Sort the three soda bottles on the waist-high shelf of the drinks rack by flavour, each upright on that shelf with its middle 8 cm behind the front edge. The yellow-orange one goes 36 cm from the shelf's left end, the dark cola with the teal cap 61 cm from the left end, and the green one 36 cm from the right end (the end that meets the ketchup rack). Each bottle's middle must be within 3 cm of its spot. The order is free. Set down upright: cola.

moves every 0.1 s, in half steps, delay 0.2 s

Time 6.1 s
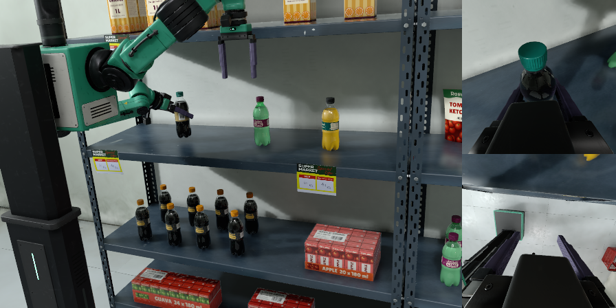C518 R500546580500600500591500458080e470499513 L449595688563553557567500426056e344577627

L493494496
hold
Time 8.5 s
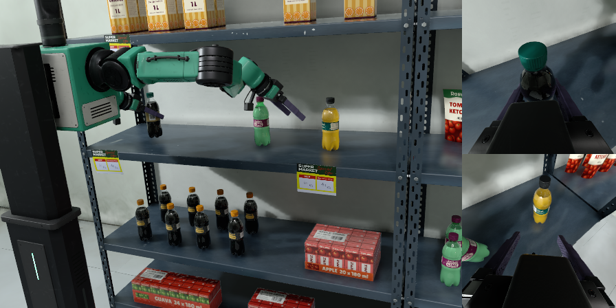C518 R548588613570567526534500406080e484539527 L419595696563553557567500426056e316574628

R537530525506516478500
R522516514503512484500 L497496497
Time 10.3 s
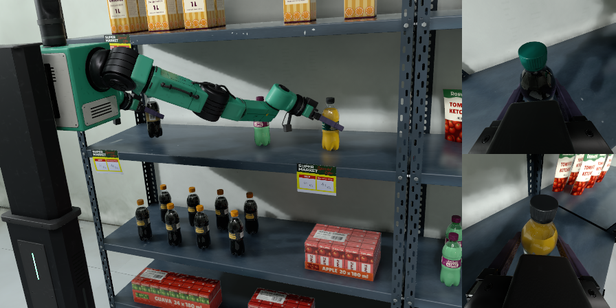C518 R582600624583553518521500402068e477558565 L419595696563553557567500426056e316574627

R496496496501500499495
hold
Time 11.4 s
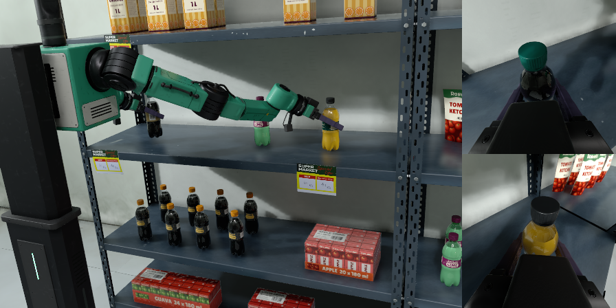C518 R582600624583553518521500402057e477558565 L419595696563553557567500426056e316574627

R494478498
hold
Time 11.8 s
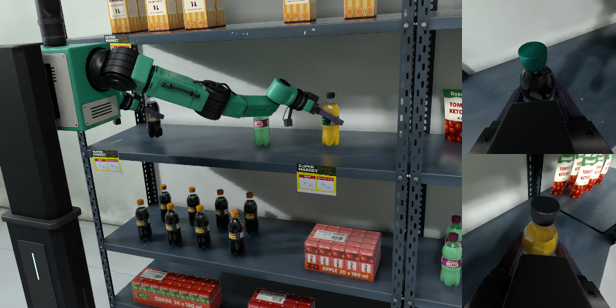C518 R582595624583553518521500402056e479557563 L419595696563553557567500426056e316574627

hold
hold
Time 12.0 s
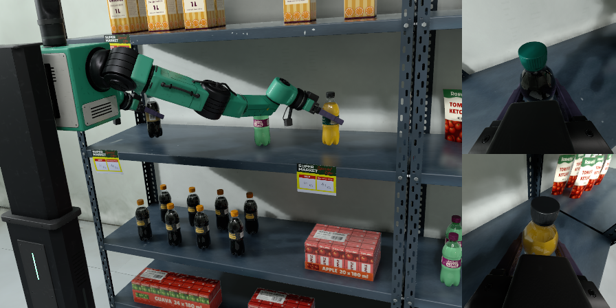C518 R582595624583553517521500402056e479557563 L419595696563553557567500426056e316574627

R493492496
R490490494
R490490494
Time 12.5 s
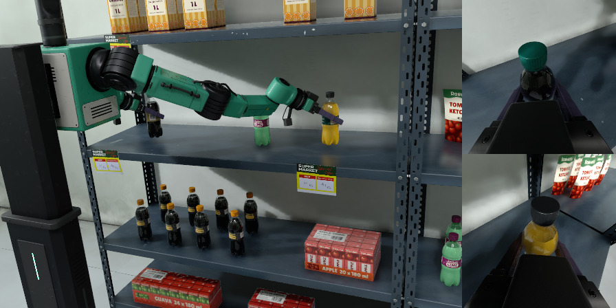C518 R582595624583553517521500402056e479557561 L419595696563553557567500426056e316574627

hold
R493496499
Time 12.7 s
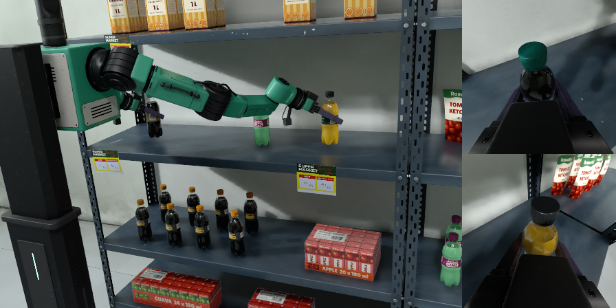C518 R582594624583553518521500402056e479557561 L419595696563553557567500426056e316574627

R479496500501496499500
R459494501501492499500
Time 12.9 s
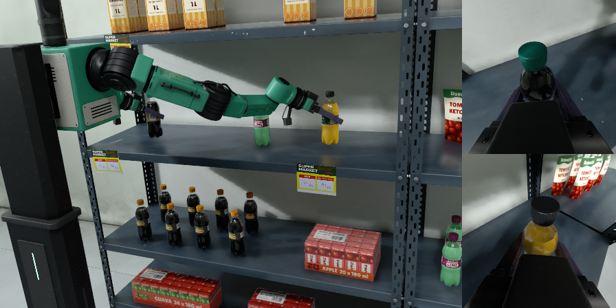C518 R582594624583553517521500402056e479557561 L419595696563553557567500426056e316574627

R432492501500486500500e510502431
R407494506500480500500e511494416
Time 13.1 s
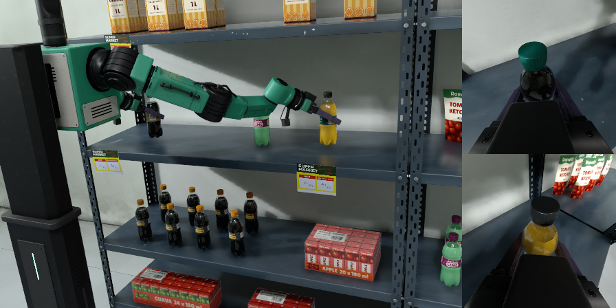C518 R578595625582553520524500403056e480558556 L419595696563553557567500426056e316574627

R391494505500478500500e508486416
R386494505500476500500e505476425
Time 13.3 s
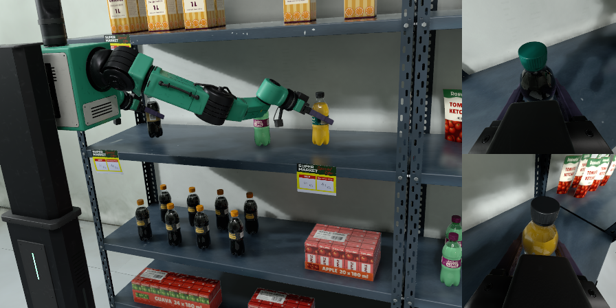C518 R568594625581553526531500405056e481558546 L419595696563553557567500426056e316574627

R384496504500474500500e505464435
R384496504500474500500e505458446
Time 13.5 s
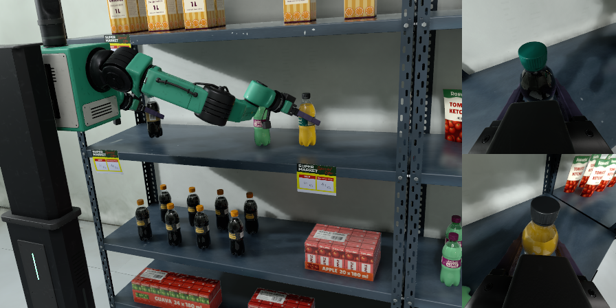C518 R559594626579553532537500407056e482557541 L419595696563553557567500426056e316574627

R384496510500472500500e505460461
R385496518500472500500e503468476
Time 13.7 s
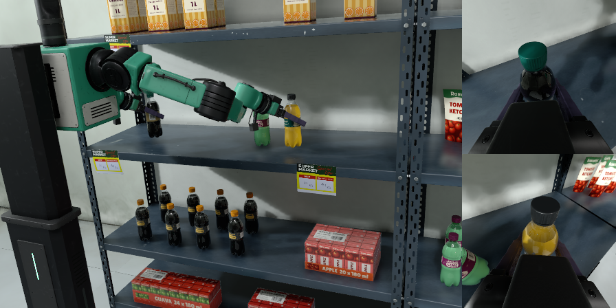C518 R546594626575553539546500411056e482552533 L419595696563553557567500426056e316574627

R387496525500470500500
R387496531500470500500
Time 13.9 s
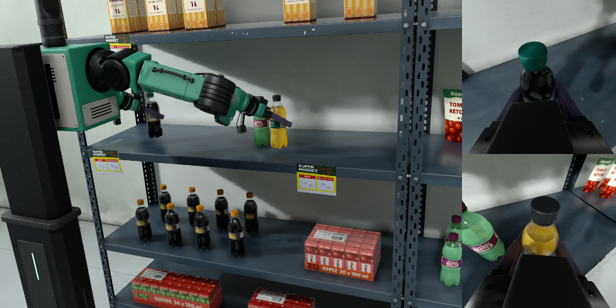C518 R531594628570553549557500418056e483546527 L419595696563553557567500426056e316574628

R386496535500470500500
R388496539500468500500
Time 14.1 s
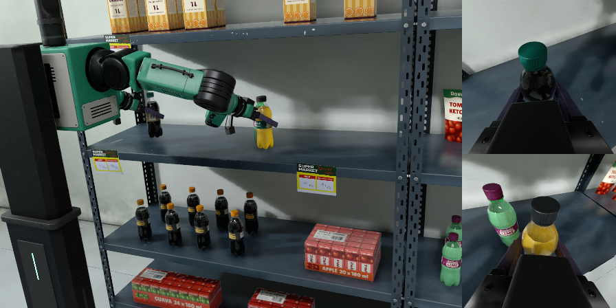C518 R519594631564553556566500425056e483545526 L419595696563553557567500426056e317574627

R388496542500466500500
R388496545501464501500
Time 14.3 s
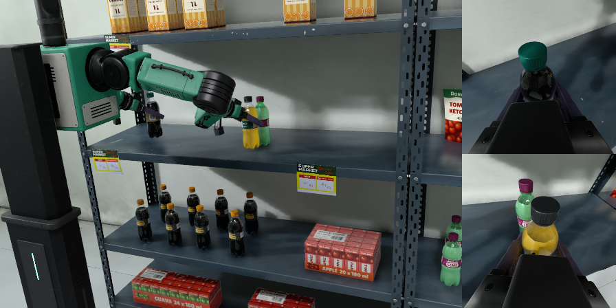C518 R506594636557553563575499433056e482547527 L419595696563553557567500426056e317574628

R391494545501464501500
R394494545500462500500
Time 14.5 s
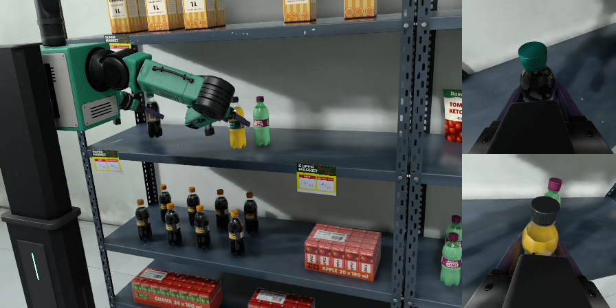C518 R497595639550553568581499441056e482549527 L419595696563553557567500426056e317574628

R396496544500462500500e495528527
R399496544501462501500
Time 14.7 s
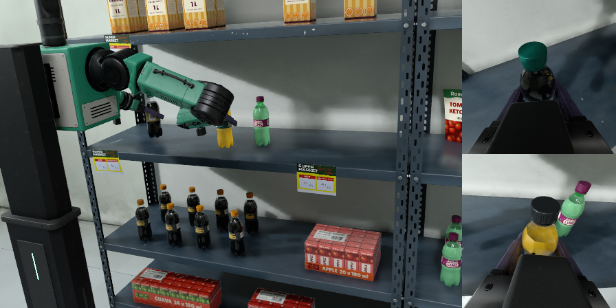C518 R485594645540553575588500453056e481553529 L419595696563553557567500426056e317574628

R403496543500462500500
R406496542500462500500
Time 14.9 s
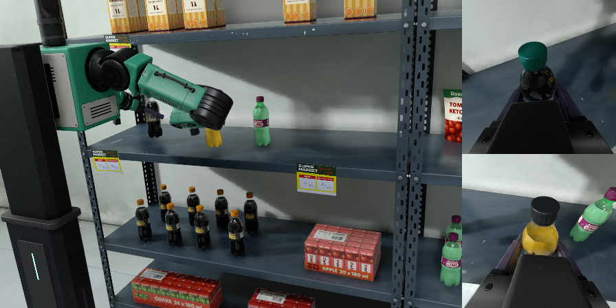C518 R472594651526553581595500470056e480558533 L419595696563553557567500426056e317574628

R406496542501462501500
R408496541500462500500 L497496497
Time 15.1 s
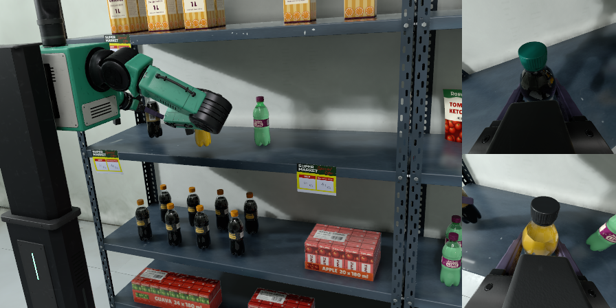C518 R461594656514553584599500484056e478561537 L419595696563553557567500426056e317574628

R407496538500462500500
R407496538500464500500
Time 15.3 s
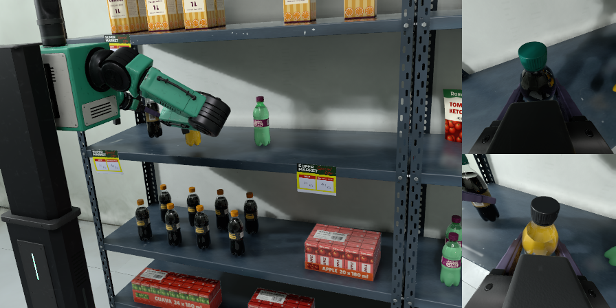C518 R451594661502553585600500498056e477564542 L419595696563553557567500426056e316574628

R412496536500464500500
R421498532500468500500e498496554
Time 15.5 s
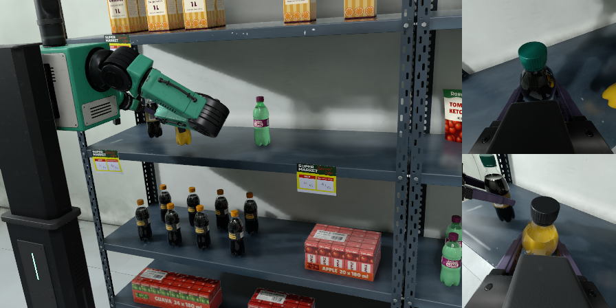C518 R441594665490553584599499512056e476566547 L419595696563553557567500426056e316574628

R443506522501476501500
R467516510500486503500
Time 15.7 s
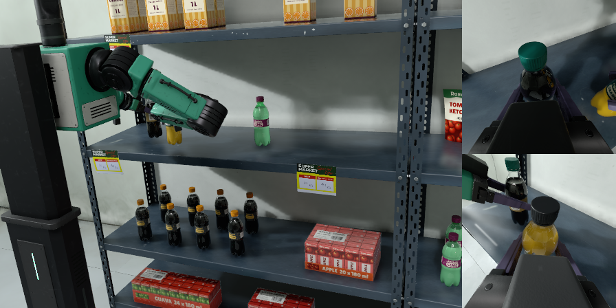C518 R432595669480553582597499524056e476565553 L418595696563553557567500426056e316574627

R485520502499494501500
R494518498
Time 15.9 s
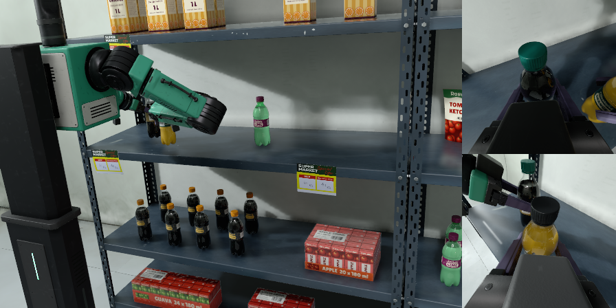C518 R428596671475553581596500529056e475565555 L418595696563553557567500426056e316574627

hold
hold
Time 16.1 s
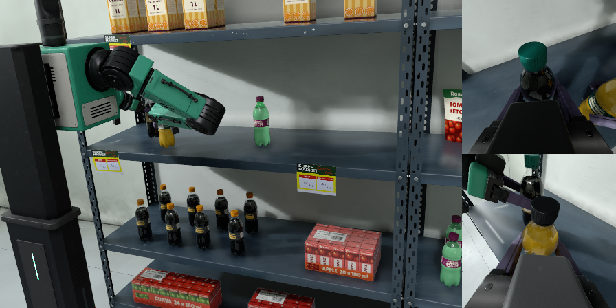C518 R427599671474553581595500531056e474567556 L418595696563553557567500426056e316574627

hold
hold
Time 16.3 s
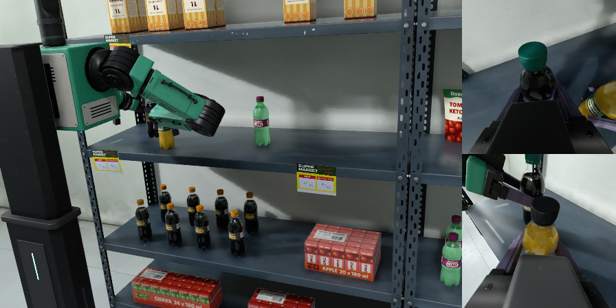C518 R427599671474553581595500531056e474567556 L418595696563553557567500426056e316574627

R500498497
R500498497501500499524
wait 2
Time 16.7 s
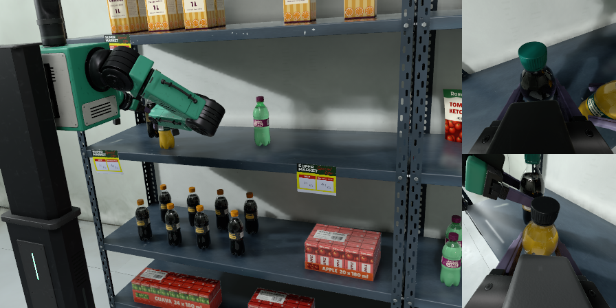C518 R427600671474553581595500531056e474567556 L418595696563553557567500426056e316574627

hold
R502498489
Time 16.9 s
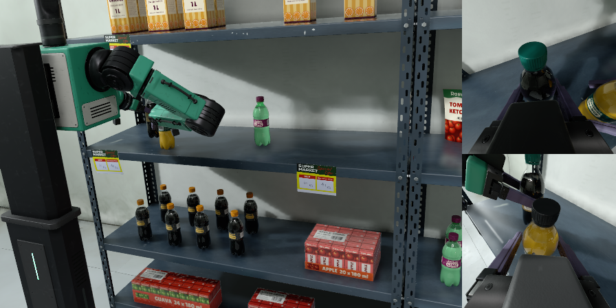C518 R427599671474553581595499531080e474567556 L418595696563553557567500426056e316574627

R507494474
R514486451
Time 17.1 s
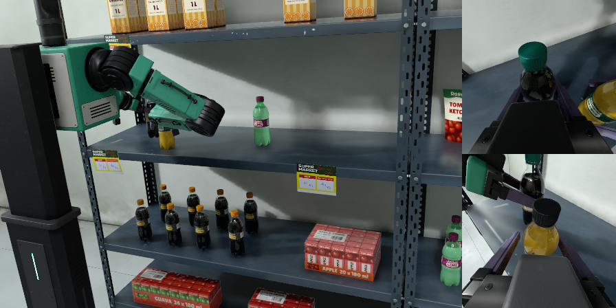C518 R427599671474553581595499531080e474567556 L418595696563553557567500426056e316574627

R522478424
R535478421500502500500
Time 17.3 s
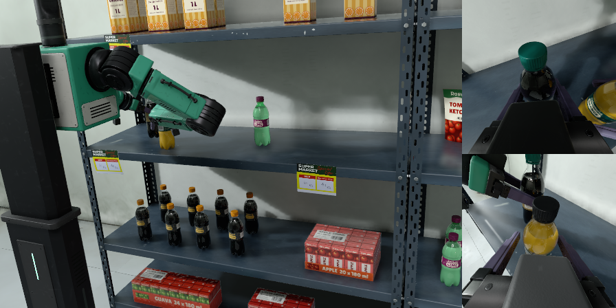C518 R428599668474553581595500531080e476565550 L418595696563553557567500426056e316574627

R549484439497508500500
R570490458494518500500
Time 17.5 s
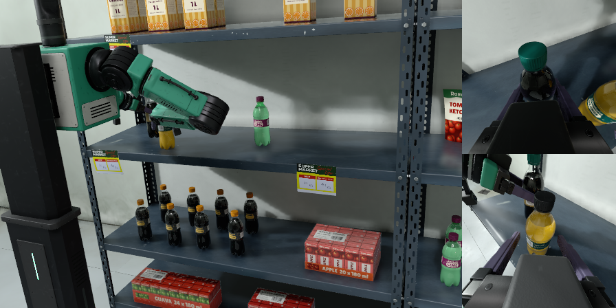C518 R432596659475553581595500530080e480560542 L418595696563553557567500426056e316574627

R593496473493528499500
R604500480493534499500
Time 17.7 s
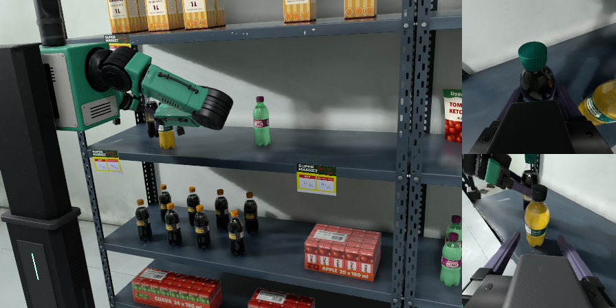C518 R436595654477554581596500528080e481557539 L418595696563553557567500426056e316574627

R603500477493536499500
R599500473496536499500
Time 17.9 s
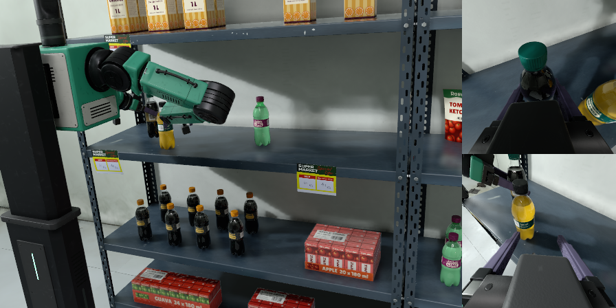C518 R449595651488557581599500515080e483551533 L418595696563553557567500426056e316574628

R596498473496536499500
R592498475496538499500
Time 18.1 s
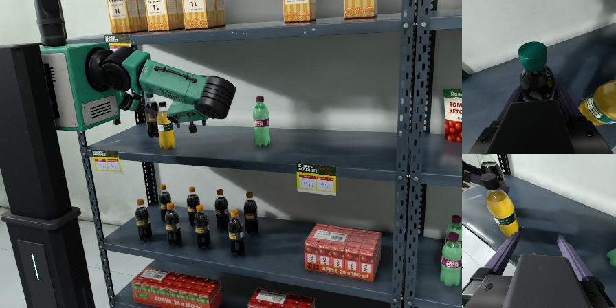C518 R458595649496558581600500504080e483549531 L419595696563553557567500426056e316574628

R589500475496538499500
R589500475496538502500
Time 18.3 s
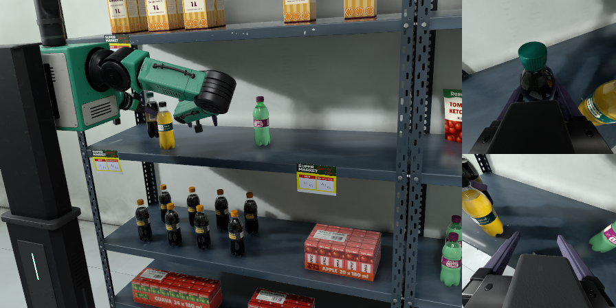C518 R472595646510560579599500487080e484544528 L419595696563553557567500426056e316574628

R590498473496538502500
R590498471497536500500
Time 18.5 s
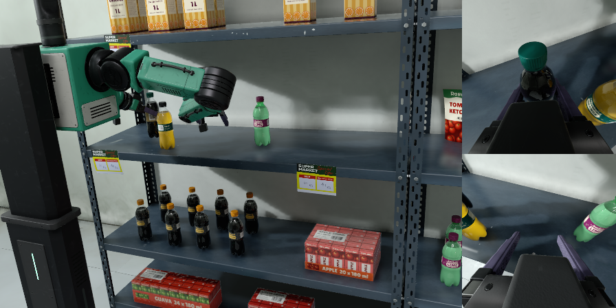C518 R482595643522561576596500473080e484542527 L418595696563553557567500426056e316574628

R588498471497536500500
R574498474497530500500
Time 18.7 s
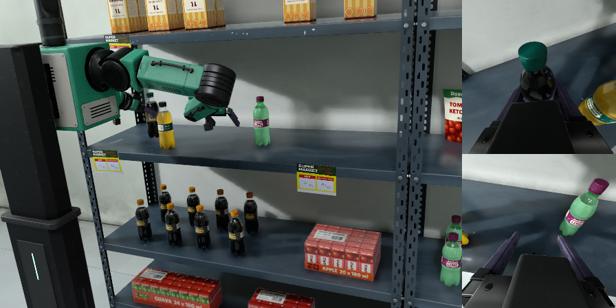C518 R492595641531563571591500459080e484540527 L419595696563553557567500426056e316574628

R548498482497520500500
R526496489499512501500
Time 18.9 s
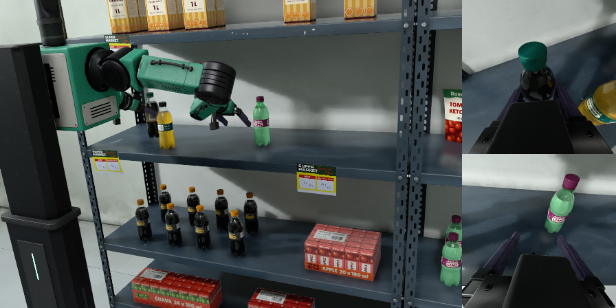C518 R500595639538563567587500450080e484540527 L419595696563553557567500426056e316574628

R508496494500506500500
hold
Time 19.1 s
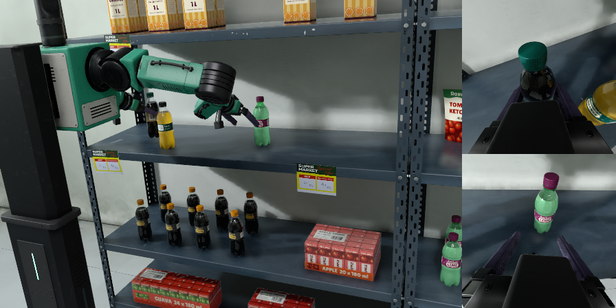C518 R506595637544564563582500443080e484540527 L419595696563553557567500426056e316574627

hold
hold
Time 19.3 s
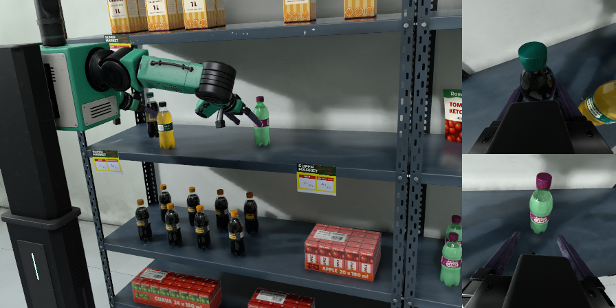C518 R507595636545564562581500441080e484540527 L419595696563553557567500426056e316574627

hold
R499498499
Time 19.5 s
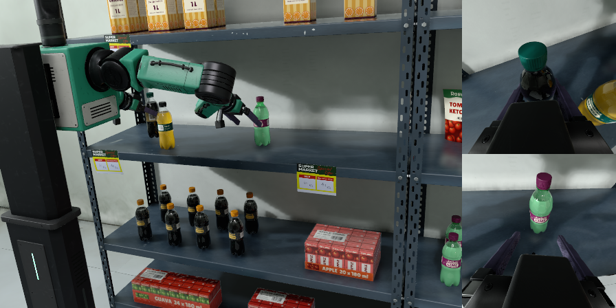C518 R507595636545564562581500441080e484540527 L419595696563553557567500426056e316574627

R500500500
hold
hold
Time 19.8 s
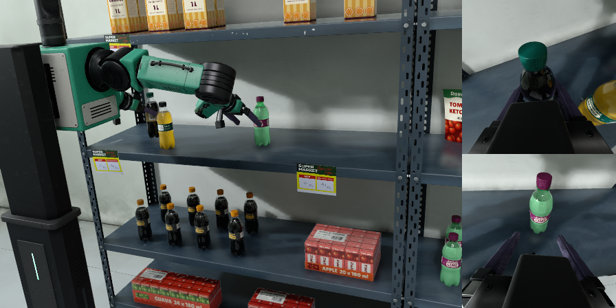C518 R507595636545564562581500441080e484541527 L419595696563553557567500426056e316574628

hold
R508502509e501514511
R520506526e500532524
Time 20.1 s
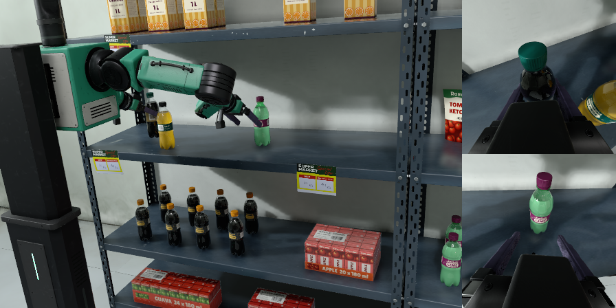C518 R507595637545564562581500441080e484541527 L419595696563553557567500426056e316574628

R534510549
R545514564500500500496
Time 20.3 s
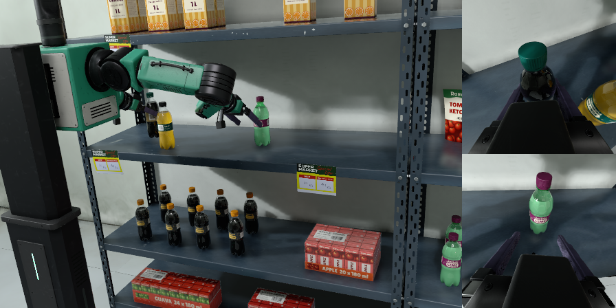C518 R508596637545564562581500441080e484542528 L418595696563553557567500426056e316574628

R540512560
R533508548501500499495
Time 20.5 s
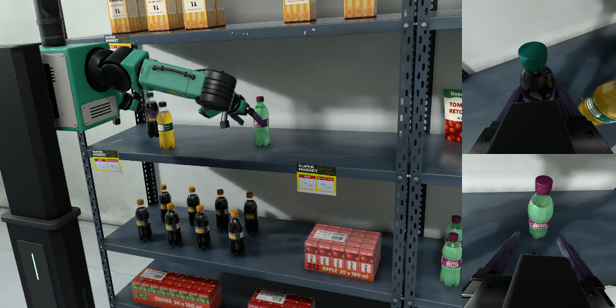C518 R514598645545564562581500441080e483551536 L418595696563553557567500426056e316574628

R525506535
R518502524500500500495
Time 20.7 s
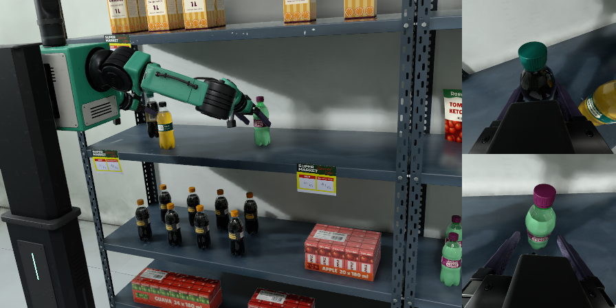C518 R517599650545565562581500441078e483553539 L419595696563553557567500426056e316574628

R511500512
hold
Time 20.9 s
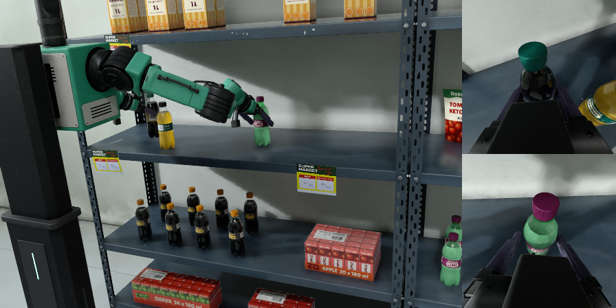C518 R520600655545564562581500441075e482556544 L419595696563553557567500426056e316574627

R499498499501500499500
R497496497501500499495
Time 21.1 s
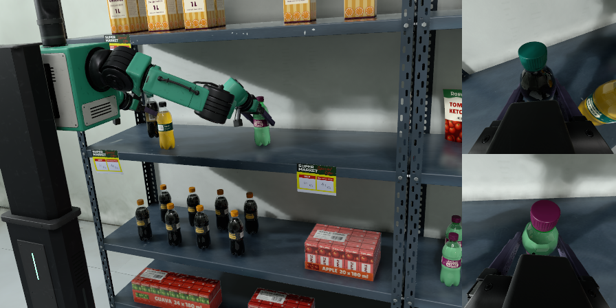C518 R522600657545565562581500441070e481557546 L418595696563553557567500426056e316574627

hold
R500498497500500500495
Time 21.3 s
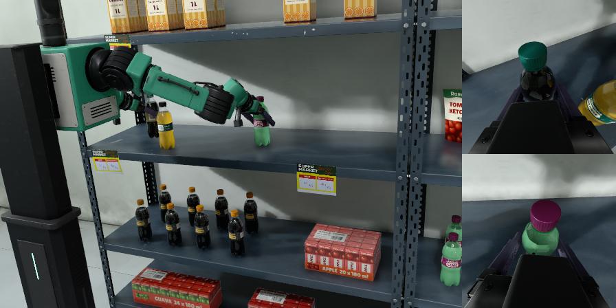C518 R522601657545564562581500441065e481557546 L419595696563553557567500426056e316574627

R499498499
R497496497500500500495
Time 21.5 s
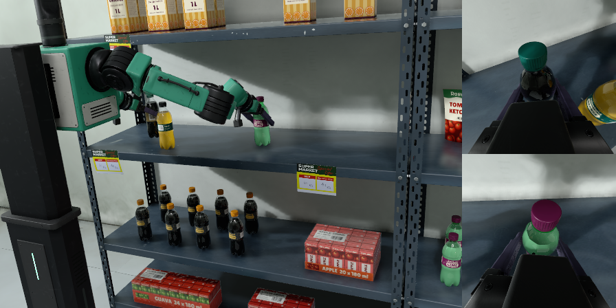C518 R522600657545564562581500441065e481557546 L419595696563553557567500426056e316574627

R497496497
R497496497500500500495
